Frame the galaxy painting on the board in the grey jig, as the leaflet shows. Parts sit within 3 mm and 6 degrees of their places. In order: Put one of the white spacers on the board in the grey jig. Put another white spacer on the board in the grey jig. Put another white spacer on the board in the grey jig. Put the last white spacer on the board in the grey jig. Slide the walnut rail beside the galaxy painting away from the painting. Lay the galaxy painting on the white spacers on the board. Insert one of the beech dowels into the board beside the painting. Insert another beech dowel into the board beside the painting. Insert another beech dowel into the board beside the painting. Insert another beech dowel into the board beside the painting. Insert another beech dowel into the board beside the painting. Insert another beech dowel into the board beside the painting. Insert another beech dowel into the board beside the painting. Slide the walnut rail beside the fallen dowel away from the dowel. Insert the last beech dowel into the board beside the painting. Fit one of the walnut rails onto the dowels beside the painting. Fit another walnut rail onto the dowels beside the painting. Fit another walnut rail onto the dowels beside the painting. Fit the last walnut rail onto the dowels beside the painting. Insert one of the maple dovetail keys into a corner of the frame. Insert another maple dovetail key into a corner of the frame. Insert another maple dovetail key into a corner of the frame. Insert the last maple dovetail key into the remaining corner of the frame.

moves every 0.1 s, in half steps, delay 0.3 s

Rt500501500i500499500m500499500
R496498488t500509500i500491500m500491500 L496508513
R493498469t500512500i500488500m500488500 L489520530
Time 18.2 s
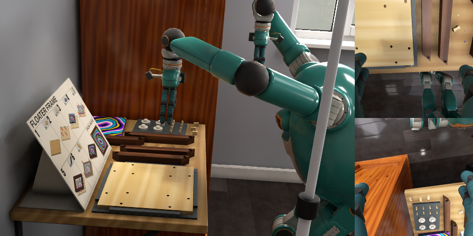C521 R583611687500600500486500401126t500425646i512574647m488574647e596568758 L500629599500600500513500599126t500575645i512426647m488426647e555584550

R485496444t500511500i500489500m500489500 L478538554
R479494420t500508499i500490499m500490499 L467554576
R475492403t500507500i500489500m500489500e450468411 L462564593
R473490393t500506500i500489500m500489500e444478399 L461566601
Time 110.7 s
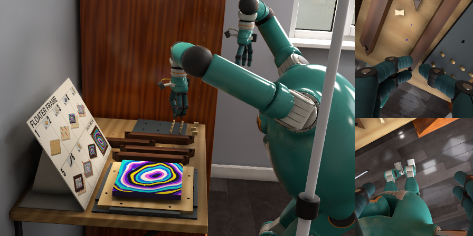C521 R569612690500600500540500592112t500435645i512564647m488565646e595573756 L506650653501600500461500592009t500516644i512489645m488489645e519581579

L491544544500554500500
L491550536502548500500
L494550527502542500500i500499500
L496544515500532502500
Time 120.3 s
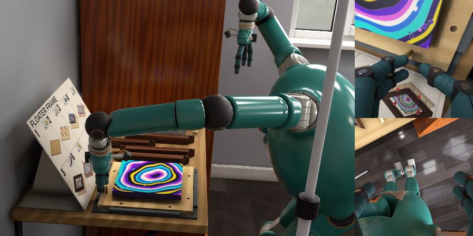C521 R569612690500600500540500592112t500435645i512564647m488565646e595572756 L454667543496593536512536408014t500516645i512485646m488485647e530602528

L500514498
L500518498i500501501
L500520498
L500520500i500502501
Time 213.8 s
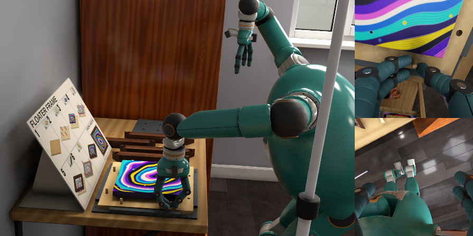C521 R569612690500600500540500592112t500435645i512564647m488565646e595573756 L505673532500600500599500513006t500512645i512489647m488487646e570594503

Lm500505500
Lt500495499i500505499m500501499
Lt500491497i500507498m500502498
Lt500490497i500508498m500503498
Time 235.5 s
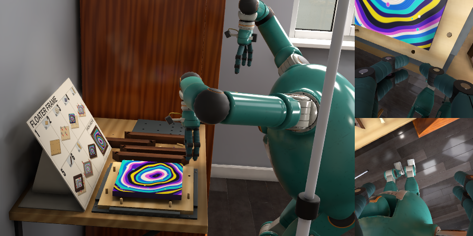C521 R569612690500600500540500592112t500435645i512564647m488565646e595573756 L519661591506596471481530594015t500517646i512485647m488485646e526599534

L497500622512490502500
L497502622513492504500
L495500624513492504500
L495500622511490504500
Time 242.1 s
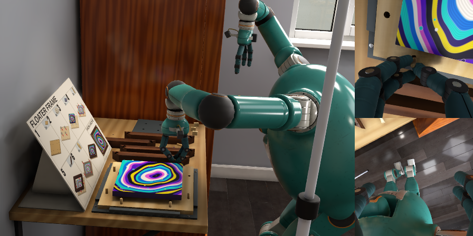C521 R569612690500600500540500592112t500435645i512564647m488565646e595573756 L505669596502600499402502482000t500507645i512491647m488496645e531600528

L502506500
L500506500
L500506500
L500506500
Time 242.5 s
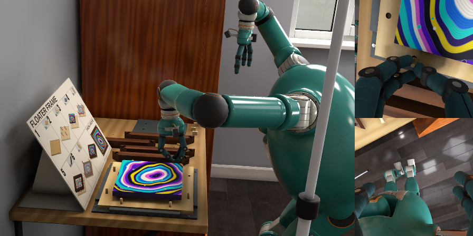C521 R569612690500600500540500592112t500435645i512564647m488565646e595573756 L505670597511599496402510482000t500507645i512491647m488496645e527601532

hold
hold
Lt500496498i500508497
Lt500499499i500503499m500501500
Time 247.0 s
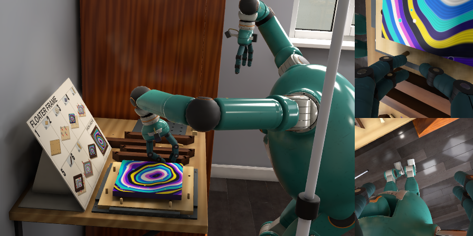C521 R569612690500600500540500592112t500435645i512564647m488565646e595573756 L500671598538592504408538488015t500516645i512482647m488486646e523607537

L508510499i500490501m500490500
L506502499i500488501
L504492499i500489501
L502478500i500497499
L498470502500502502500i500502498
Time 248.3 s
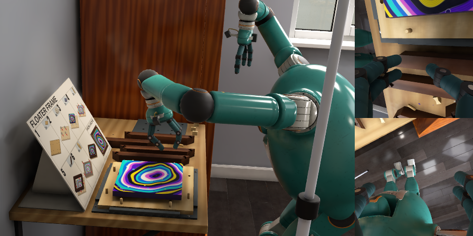C521 R569612690500600500540500592112t500435645i512564647m488565646e595573756 L500662610530595494407531518033t500526645i512475646m488475646e518603548

L500502567510568511500
L500502567511568508500
L499502569513568508500
L499504573515568508500
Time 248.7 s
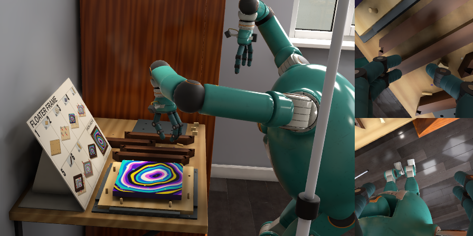C521 R569612690500600500540500592112t500435645i512564647m488565646e595573756 L499661624517598487421521558033t500526645i512475646m488475646e514603562

L498508577515568506500
L498514579514564502500
L498524563510548500500
L499530543506530501500
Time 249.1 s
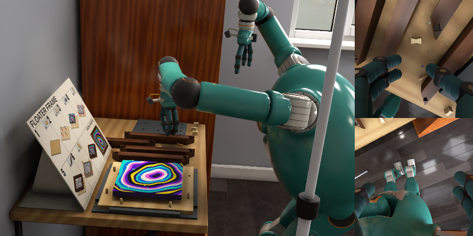C521 R569612690500600500540500592112t500435645i512564647m488565646e595573756 L499662641503600492465509593033t500526645i512475646m488475646e512604573

L499520518504514501500
L501506506
hold
hold
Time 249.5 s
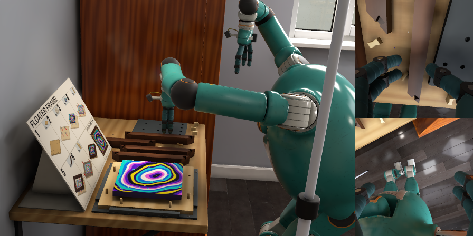C521 R569612690500600500540500592112t500435645i512564647m488565646e595573756 L498666654500600499501501600033t500526645i512475646m488475646e512608582

L500514498
L500528498
L500532498
L500528500
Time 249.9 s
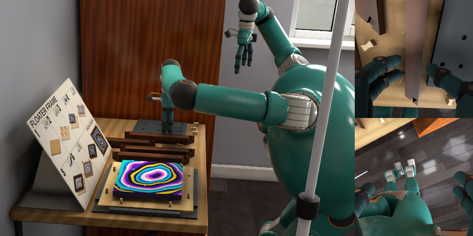C521 R569612690500600500540500592112t500435645i512564647m488565646e595573756 L498667655500600500503500600033t500526645i512475646m488475646e512609582

L502516500
hold
L500500500
hold
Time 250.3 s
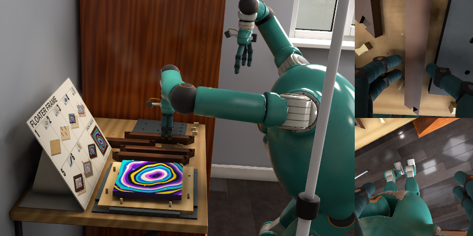C521 R569612690500600500540500592112t500435645i512564647m488565646e595573756 L498673655500600500503500600033t500526645i512475646m488475646e512612582

Lt500496500i500504500m500504500
Lt500495500
Lt500495500i500505500m500504500
Lt500499500i500505500m500504500
Lt500501500i500505500m500504500
Lt500496499i500502500m500502500
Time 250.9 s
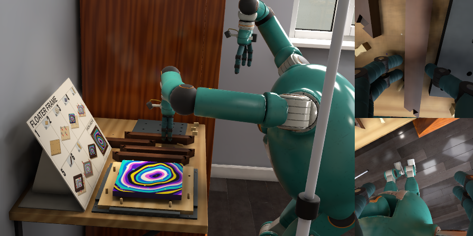C521 R569612690500600500540500592112t500435645i512564647m488565646e595573756 L498674655500600500503500600030t500524645i512476646m488477646e512612582

Lt500486496i500507498m500507498
Lt500478491i500512495m500512495
L498500500t500478490i500515494m500515494
L484500502t500478491i500517494m500517494
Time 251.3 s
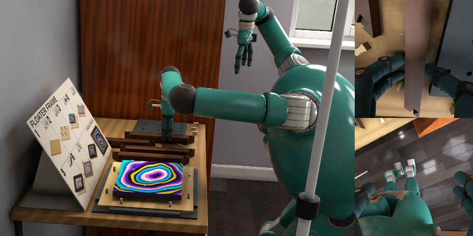C521 R569612690500600500540500592112t500435645i512564647m488565646e595573756 L498674655500600500503500600025t500523646i512480647m488480647e512612582

L470500503
L460500502t500480492
L454500503
L452500503
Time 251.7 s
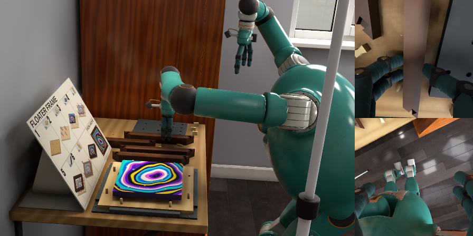C521 R569612690500600500540500592112t500435645i512564647m488565646e595573756 L497674655500600500502500600022t500519645i512480647m488480646e512612582

L454500503
L458500503
L464500502
L480500501
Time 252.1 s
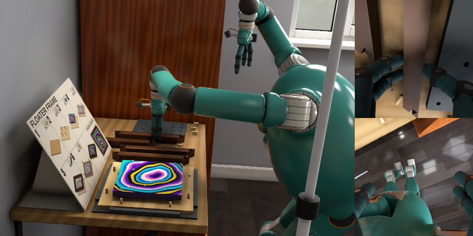C521 R569612690500600500540500592112t500435645i512564647m488565646e595573756 L487674656500600500503500600022t500519645i512480646m488480646e512613586

hold
hold
hold
Lt500489496i500509497m500509497
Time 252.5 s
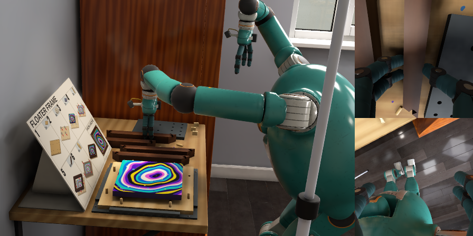C521 R569612690500600500540500592112t500435645i512564647m488565646e595573756 L480674656500600500503500600022t500519645i512480646m488480646e512613589

L498498500t500499500i500501500m500501500
Lt500501500i500498500m500499500
L500500500t500502500i500497500m500497500
Lt500503500i500496500m500496500
hold
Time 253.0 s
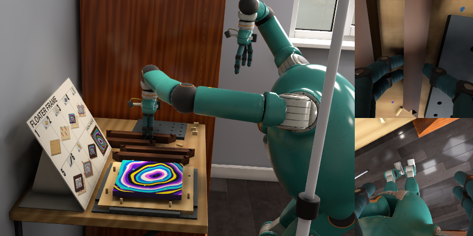C521 R569612690500600500540500592112t500435645i512564647m488565646e595573756 L480673656500600500503500600023t500520645i512480647m488480646e512613589

Lm500498500
Lt500502500
hold
hold
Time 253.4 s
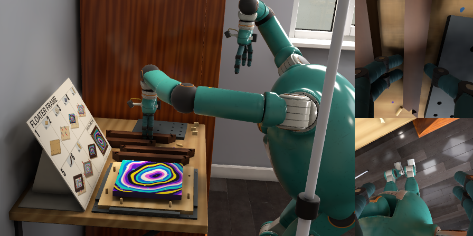C521 R569612690500600500540500592112t500435645i512564647m488565646e595573756 L480673656500600500503500600031t500524646i512476647m488476647e512613589

L500496500t500501500
L500492500
L500480500
L500468500
L510458500
L528456498
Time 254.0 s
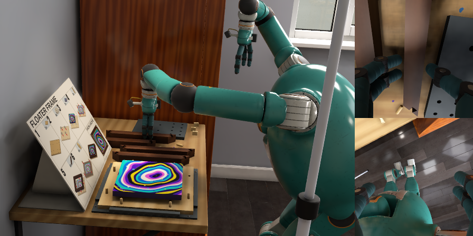C521 R569612690500600500540500592112t500435645i512564647m488565646e595573756 L480672656500600500503500600033t500526646i512475647m488475647e512613589

L532466497
L518484499
hold
hold
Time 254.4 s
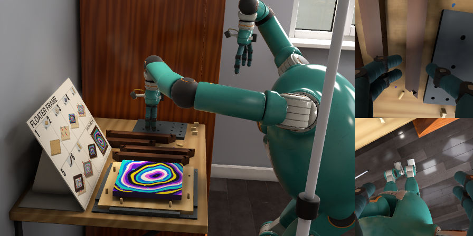C521 R569612690500600500540500592112t500435645i512564647m488565646e595573756 L484664656500600500503500600033t500526646i512475647m488475647e512609587

hold
Lt500503501i500497501m500497501
Lt500514504i500486503m500486503
Lt500529504i500471503m500471503
Lt500541500i500458500m500459500
Lt500537496i500467498m500463497
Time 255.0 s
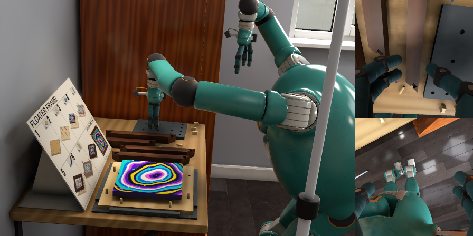C521 R569612690500600500540500592112t500435645i512564647m488565646e595573756 L485663656500600500503500600034t500526646i512475647m488475647e512608587

Li500477496
hold
hold
hold
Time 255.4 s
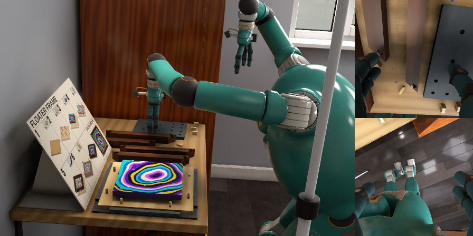C521 R569612690500600500540500592112t500435645i512564647m488565646e595573756 L485663656500600500503500600111t500565649i512437650m488436649e512608587

L504496499t500491500i500507500m500508500
L506492497t500488500i500511500m500512500
L508490497t500488500i500511500
L510490498t500491499i500510499m500510499
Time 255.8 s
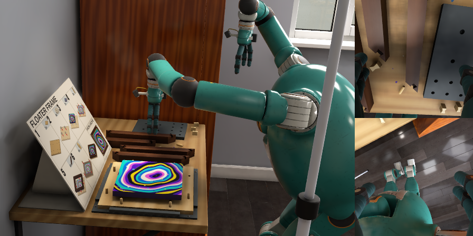C521 R569612690500600500540500592112t500435645i512564647m488565646e595573756 L485663656500600500503500600126t500575645i512427647m488426647e512608587

L510490498500498500500t500493499i500510499m500510499
L508490497t500494500i500510500m500511500e501486494
L510492496t500494500i500511500m500512500
L514492496t500494500i500512497m500512497
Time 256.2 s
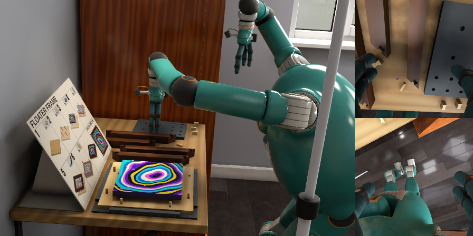C521 R569612690500600500540500592112t500435645i512564647m488565646e595573756 L486661655500600500503500600107t500563646i512438647m488438647e512607586

L521494493500498500500t500493500i500511494m500512493
L525496492t500492500i500512488m500513487
L527498492500498498500t500491498i500512486m500512487
L527498492500496498500t500491495i500511490m500511491
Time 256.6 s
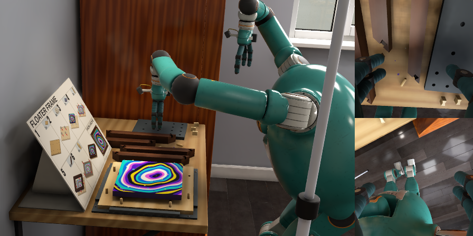C521 R569612690500600500540500592112t500435645i512564647m488565646e595573756 L489659655500600500502500600087t500555646i512451647m488451647e512604584

L527496492t500491491i500511494m500510495
L527496490500498500500t500490488i500510499m500509499
L527500492500498500500t500489488i500512499m500512499
L527504492500496500500t500491492i500505500m500505500
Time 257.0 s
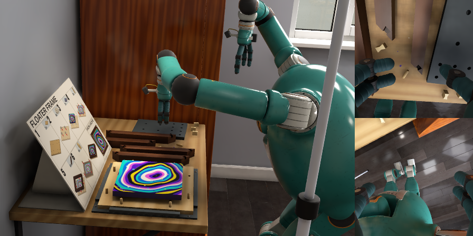C521 R569612690500600500540500592112t500435645i512564647m488565646e595573756 L495658653500600500499500600057t500544644i512469632m488470632e512604581

L525506492t500493497i500505500m500505500
L525506492500498500500t500494499i500504500m500503500
L525506492500496498500t500494500
L525506492t500492500i500502500
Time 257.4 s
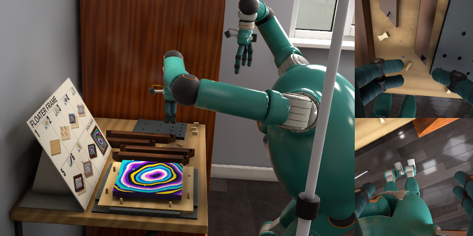C521 R569612690500600500540500592112t500435645i512564647m488565646e595573756 L501658651500600500497500600033t500531630i512480630m488481631e512603578

L523508494500498500500
L521510495500498500500t500495500
L517514495500498500500t500498500
L514518496500498500500t500498499i500503499m500503499
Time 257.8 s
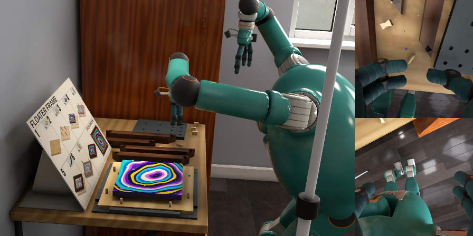C521 R569612690500600500540500592112t500435645i512564647m488565646e595573756 L506659649500600500495500600023t500524629i512484631m488483631e512604575

L512520496500498500500t500498500i500501500m500501500
L512520496500498500500t500496499i500503499m500503499
L512520496500498500500t500499500i500499500m500499500
L512520496500498500500
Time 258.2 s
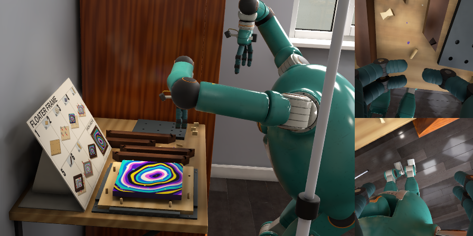C521 R569612690500600500540500592112t500435645i512564647m488565646e595573756 L510662648500600500494500600017t500519629i512484630m488484630e512605574

L508518497
L506516499500498498500
L504516499
L502514500
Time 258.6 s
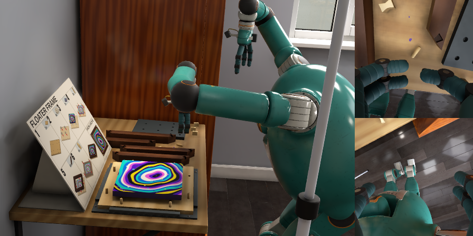C521 R569612690500600500540500592112t500435645i512564647m488565646e595573756 L513667648500600500492500600014t500517629i512485630m488485630e512607573

L502514500
L502514500
L500512500
L500512500500498500500
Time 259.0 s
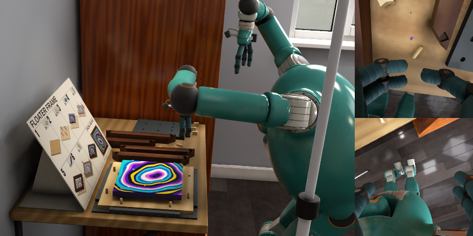C521 R569612690500600500540500592112t500435645i512564647m488565646e595573756 L513670647500600500491500600016t500517629i512484630m488484630e512609573

hold
hold
hold
L500518500
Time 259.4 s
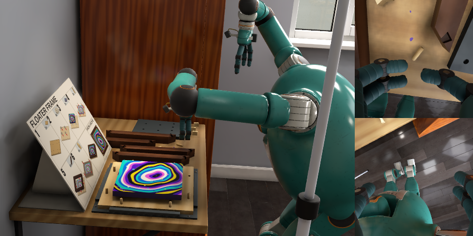C521 R569612690500600500540500592112t500435645i512564647m488565646e595573756 L514673647500600500491500600016t500517629i512484630m488484630e512610573

L500538500
L500546500
L500540500
L500524500500500502500
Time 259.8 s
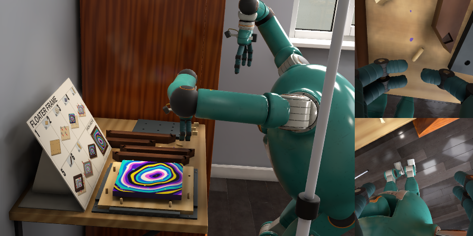C521 R569612690500600500540500592112t500435645i512564647m488565646e595573756 L514675647500600500490500600016t500517629i512484630m488484630e512611573

hold
hold
Lt500500501m500500501
Lt500496501i500503501m500503501
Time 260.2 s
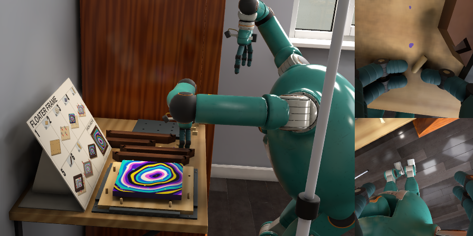C521 R569612690500600500540500592112t500435645i512564647m488565646e595573756 L514682647500600500490500600016t500517629i512484630m488484630e511616574

Lt500495501i500504501m500504501
Li500505500m500505500
Lt500496500i500505500m500505500
Lt500497500i500505500m500505500
Lt500497500i500505500m500505500
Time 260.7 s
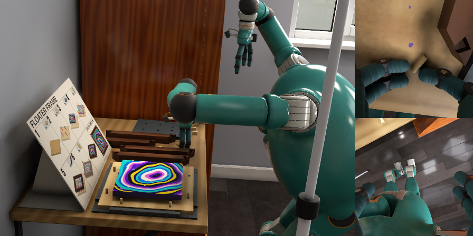C521 R569612690500600500540500592112t500435645i512564647m488565646e595573756 L514682647500600500490500600011t500515629i512486631m488486631e511616574

Lt500497500i500505500m500505500
Lt500496500i500504500m500504500
Lt500500499i500500499m500499500
Lt500499498i500502498m500500499
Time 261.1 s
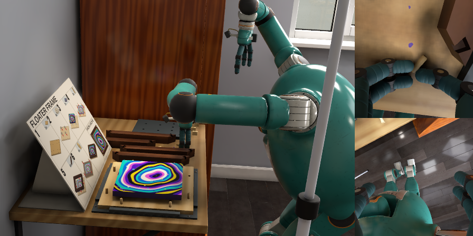C521 R569612690500600500540500592112t500435645i512564647m488565646e595573756 L514682647500600500490500600001t500510629i512492630m488492630e511616574

hold
Lt500497499i500503499m500502499
hold
hold
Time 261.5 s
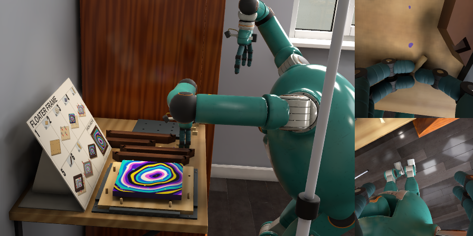C521 R569612690500600500540500592112t500435645i512564647m488565646e595573756 L514682647500600500490500600000t500510629i512493630m488494630e511616574

hold
L500498500
L500494500
L500486500
L500478500
